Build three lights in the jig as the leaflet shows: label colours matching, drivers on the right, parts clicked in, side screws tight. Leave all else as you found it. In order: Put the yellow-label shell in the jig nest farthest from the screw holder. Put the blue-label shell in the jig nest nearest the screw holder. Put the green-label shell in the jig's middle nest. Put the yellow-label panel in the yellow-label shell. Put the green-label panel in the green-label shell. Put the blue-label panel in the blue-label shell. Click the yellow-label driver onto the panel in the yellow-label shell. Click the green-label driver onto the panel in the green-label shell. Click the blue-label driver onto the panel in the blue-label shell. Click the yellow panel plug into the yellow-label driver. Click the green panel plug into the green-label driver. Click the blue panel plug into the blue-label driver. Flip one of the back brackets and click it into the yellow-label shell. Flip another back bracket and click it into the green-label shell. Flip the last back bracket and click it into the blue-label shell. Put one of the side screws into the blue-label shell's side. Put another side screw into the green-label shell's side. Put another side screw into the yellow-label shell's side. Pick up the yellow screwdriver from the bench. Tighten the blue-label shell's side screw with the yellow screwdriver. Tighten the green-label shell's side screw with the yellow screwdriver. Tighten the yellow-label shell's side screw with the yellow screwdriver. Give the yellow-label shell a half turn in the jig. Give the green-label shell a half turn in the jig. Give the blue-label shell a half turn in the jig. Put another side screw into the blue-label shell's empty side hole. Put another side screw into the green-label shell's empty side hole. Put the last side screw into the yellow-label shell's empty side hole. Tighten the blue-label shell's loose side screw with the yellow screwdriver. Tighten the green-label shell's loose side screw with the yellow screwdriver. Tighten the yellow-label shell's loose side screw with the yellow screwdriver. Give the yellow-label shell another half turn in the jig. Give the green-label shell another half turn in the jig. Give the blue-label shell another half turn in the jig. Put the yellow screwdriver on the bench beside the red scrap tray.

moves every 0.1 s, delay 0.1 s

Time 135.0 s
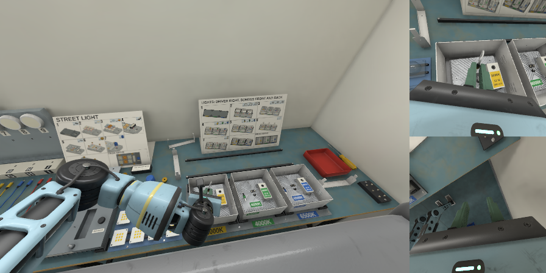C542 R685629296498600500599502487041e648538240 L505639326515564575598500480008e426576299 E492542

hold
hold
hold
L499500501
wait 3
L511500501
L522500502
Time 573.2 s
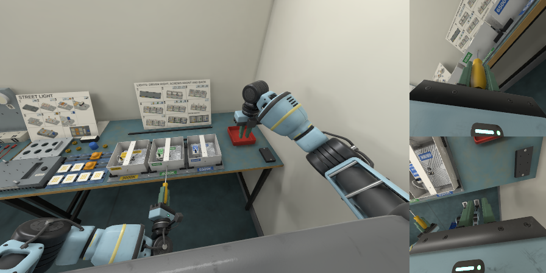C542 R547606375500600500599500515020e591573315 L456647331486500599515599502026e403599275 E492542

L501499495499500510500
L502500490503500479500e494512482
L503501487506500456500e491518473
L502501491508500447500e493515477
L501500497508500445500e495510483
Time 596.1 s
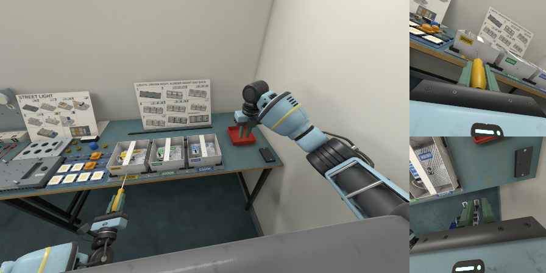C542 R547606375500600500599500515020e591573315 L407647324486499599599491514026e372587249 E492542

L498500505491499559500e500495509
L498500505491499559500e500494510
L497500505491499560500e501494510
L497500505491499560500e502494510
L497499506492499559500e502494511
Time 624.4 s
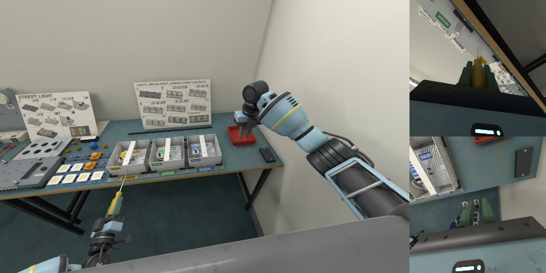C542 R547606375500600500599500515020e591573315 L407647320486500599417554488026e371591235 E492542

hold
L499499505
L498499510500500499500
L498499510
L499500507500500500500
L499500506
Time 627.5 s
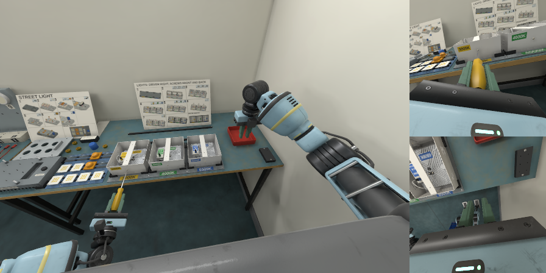C542 R547606375500600500599500515020e591573315 L406647324486499599584553512026e373586249 E492542

L499499505491500560500e501494510
L499500505491500560500e502495510
L499500505491500560500e502495510
L499500505491500560500e502494511
L499500504492500556500e502495511
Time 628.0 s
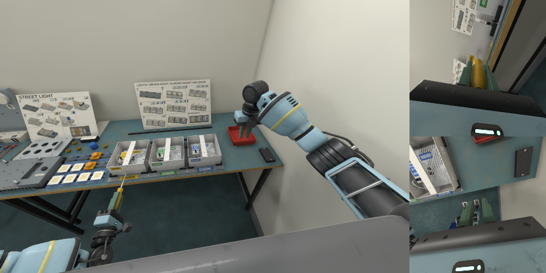C542 R547606375500600500599500515020e591573315 L406647325486499599490599499026e373584254 E492542

L499500500495500536500
L500500496498500510500
L502500490502500480500
L504500487505500456500
L502499491507500446500e498504489
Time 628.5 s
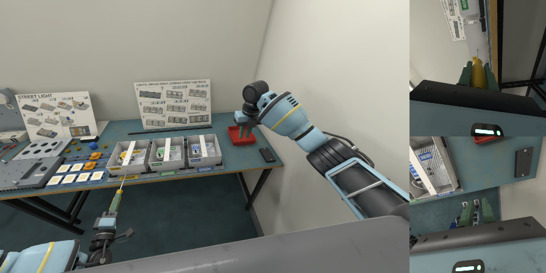C542 R547606375500600500599500515020e591573315 L407647321486500599471596496026e373583254 E492542

L501499497508500445500e499503493
L500500500508500445500
L500501500508500445500
L500499500508500445500e499503493
L500500500507501445500
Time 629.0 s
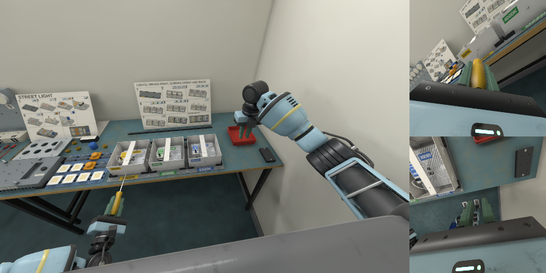C542 R547606375500600500599500515020e591573315 L407647320486500599574566511026e372586249 E492542

L500500500507500444500
L500501500507500444500e500503495
L501500499508500444500
L501499500508500444500
L500500500507500445500e499502495
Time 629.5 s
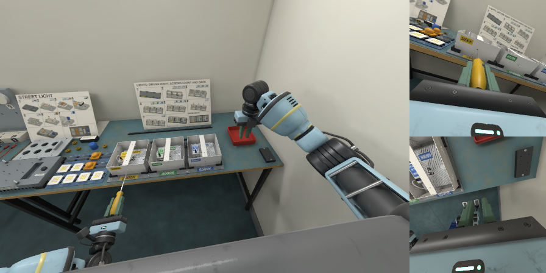C542 R547606375500600500599500515020e591573315 L407647320486500599593467513026e372587245 E492542

L500500500507500445500
L500500500507500444500
L500499500508500444500e500502495
L500500500508500444500
L500500500507500444500
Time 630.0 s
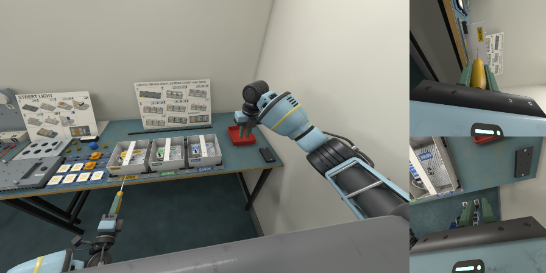C542 R547606375500600500599500515020e591573315 L407647320486500599528404504026e371588242 E492542

L500500499507500445500e499501495
L500499500507500445500
L500500500507500444500
L499500500508500444500e500502496
L500500500508500445500
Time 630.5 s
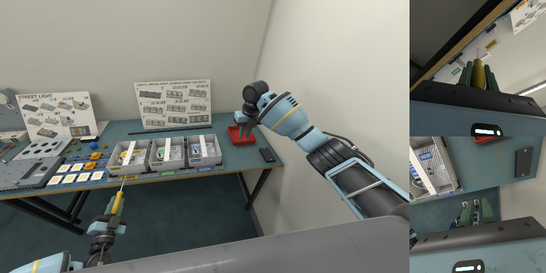C542 R547606375500600500599500515020e591573315 L407647320486500599424436489026e371590239 E492542

L500499500508500445500
L500500499507500444500e500501496
L500500500507501445500
L500499501507500453500
L499500500505500463500
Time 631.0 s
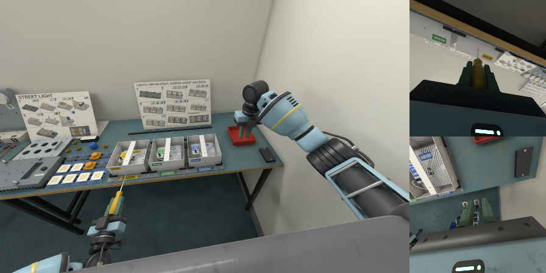C542 R548606375500600500599500515020e591573315 L407647320486500599405530486026e372591236 E492542

L500500500504500474500
L500500500502500484500
L500500499501500493500
hold
L500500500500500500500
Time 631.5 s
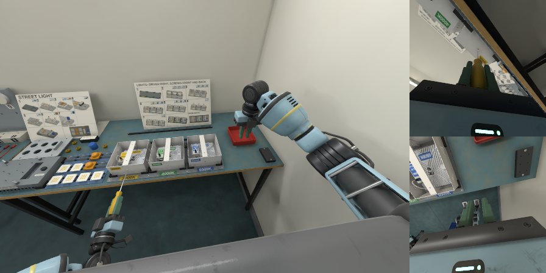C542 R547606375500600500599500515020e591573315 L407647320486500599417554488026e372591235 E492542

hold
hold
L499500505e501499506
L498500510
L498500510
L499500507
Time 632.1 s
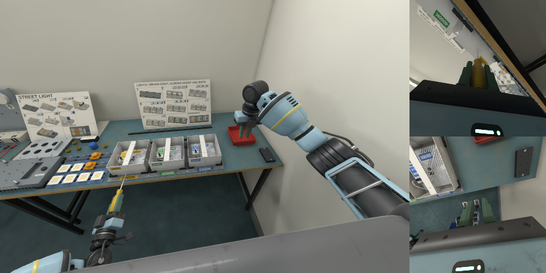C542 R547606375500600500599500515020e591573315 L407647323486500599417555488026e372591237 E492542

L499500506
L499500506
hold
hold
hold
L499500504496500522500
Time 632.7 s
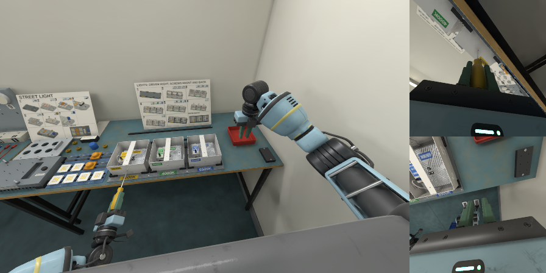C542 R547606375500600500599500515020e591573315 L406647325486500599417554489026e372591238 E492542

L499499504493500546500
L499499504492500555500e499496508
L500500505492500556500e500496510
L500500505492500556500e500497508
L499500505492500556500e500497507
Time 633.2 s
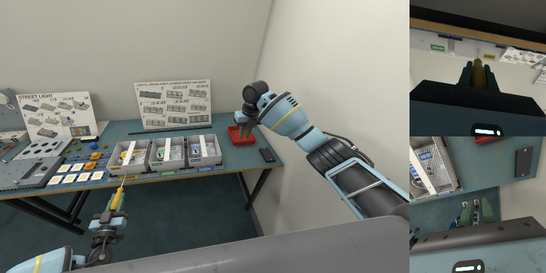C542 R547606375500600500599500515020e591573315 L406647325486500599402483486026e372590240 E492542

L499500505492500556500e500497507
L500500505492500557500e500497507
L500500505492499556500e501497507
L499500505492500556500e501497507
L499500504492500557500e500496507
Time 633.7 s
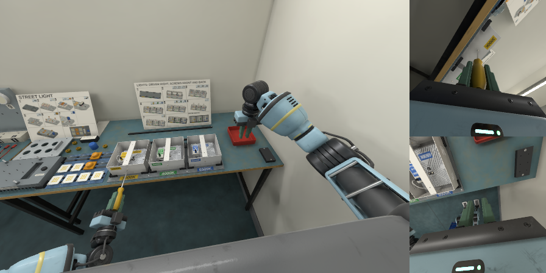C542 R547606375500600500599500515020e591573315 L406647325486500599476403496026e372589244 E492542

L499500504492500556500e500497508
L499500504492499556500e500497508
L499500504492500557500e500497507
L499500503492500556500e501497507
L499500503492500556500
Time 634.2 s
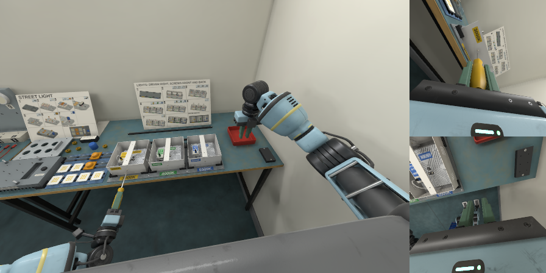C542 R547606375500600500599500515020e591573315 L406647325486500599564424509026e372588246 E492542

L499500503492500557500
L499500503492500557500e501497509
L499500503492500557500
L499500502493500554500
L500500499496500536500
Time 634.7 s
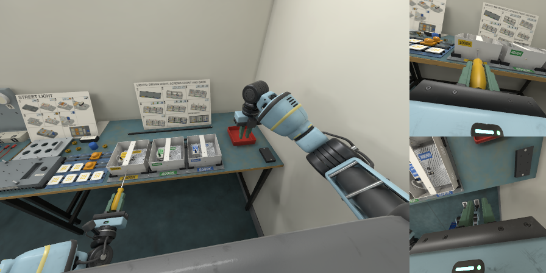C542 R547606375500600500599500515020e591573315 L406647324486500599596524513027e372586250 E492542

L501500494498499515500e500498502
L501501487e499499499
L501501484500500501500
L500502488
hold
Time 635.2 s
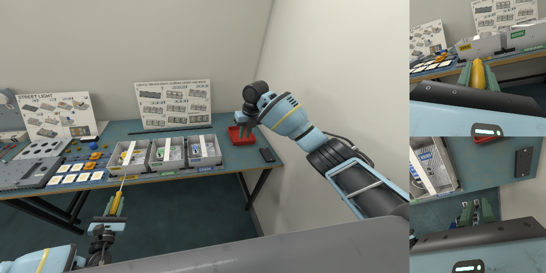C542 R547606375500600500599500515020e591573315 L406647320486500599588546513028e372585249 E492542

hold
hold
L501486495500500499500
L502472491500501497500
L500460496500503492500
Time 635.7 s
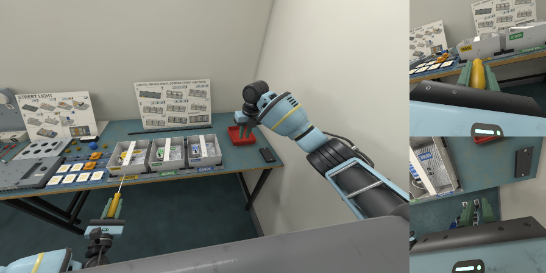C542 R547606375500600500599500515020e591573315 L407643317486500599588545513028e371584247 E492542

L499453503501506486500
L499450507502507483500
L499450508502507483500e484465478
L499450507501507483500e487466477
L498452507501506483500
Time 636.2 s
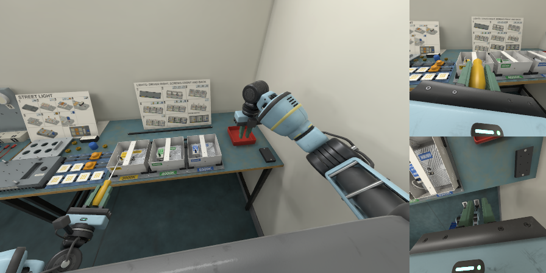C542 R547606375500600500599500515020e591573315 L407618320496501600598519503028e361567237 E492542

L499461505501505486500
L499471504501504490500
L499484502500503495500
L500494501
hold
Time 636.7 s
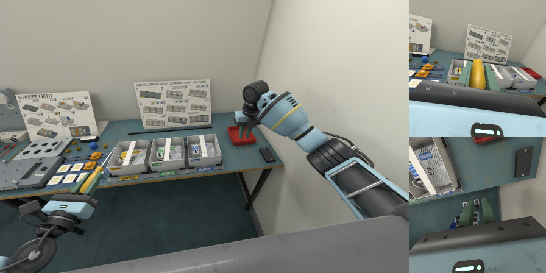C542 R547606375500600500599500515020e591573315 L406602322504501600600500496028e358557226 E492542

hold
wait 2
B501501501
B503504502
B507509505
B511514508
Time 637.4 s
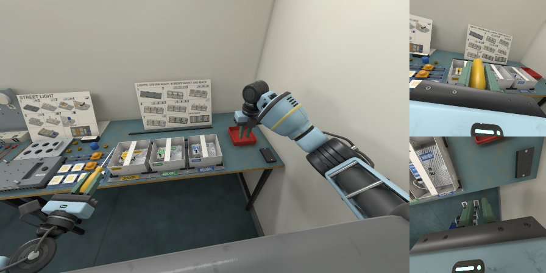C542 R547606375500600500599500515020e590573315 L406602322504500600600500496028e357557226 E492542

B515518510
L498501501 B518522512
B521526515
B523529517
B525532518
